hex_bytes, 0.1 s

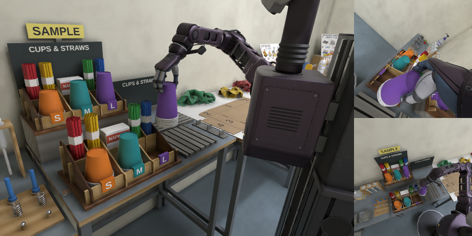R -24 209 755, -1 100 2, -73 1 -68, 53, tips 13 3 105, 20 68 106, 5 69 105, -8 35 49, -18 34 44. Base. Camera 452, 2 39 92, 100 -5 0

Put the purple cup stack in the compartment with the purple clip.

84F8E886D800800800881800800800800800800800800800800800800800800800800800800
